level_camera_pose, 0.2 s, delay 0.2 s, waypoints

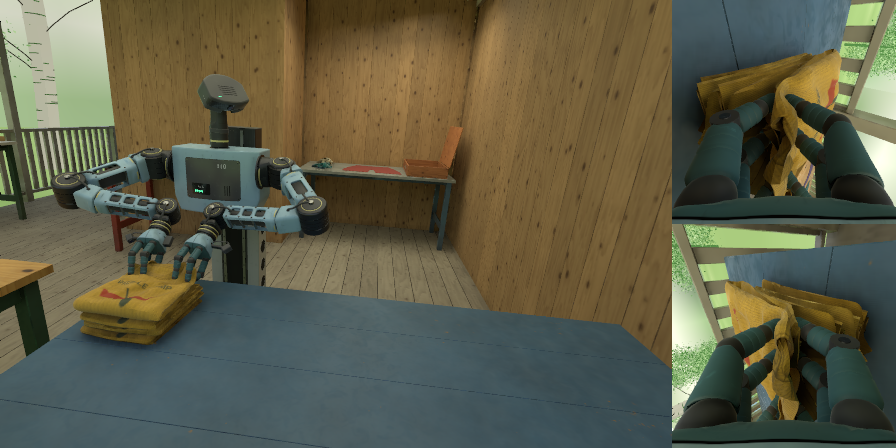R -522 448 916, -5 57 -82, 8 82 57, 2, tips 18 -6 131, 19 12 133, -19 11 133, -19 -8 131. L -392 447 898, -19 57 -80, -9 -82 -57, 0, tips 18 6 131, 19 -11 132, -19 -12 133, -19 8 132. Base. Camera 533, 2 29 96, 100 -6 0
R370612479495557418508582557002t500500500i500500500m500500500r500500500 L402612474481557420491418443000t500500500i500500500m500500500r500500500 B500500500

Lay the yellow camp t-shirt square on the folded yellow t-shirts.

R369611479495557418508582556000t501496497i500494493m500495493r500501496 L402611474481557420491418443000t500504498i500505493m500506494r500498495 B500499500
